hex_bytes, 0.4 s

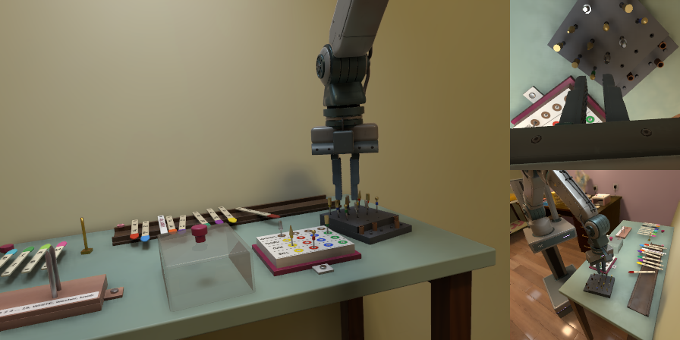R 153 156 645, 0 100 0, 96 0 -29, 16. Camera 232, -1 16 99, 100 8 0

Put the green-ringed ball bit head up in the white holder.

80680C911800800801DB2
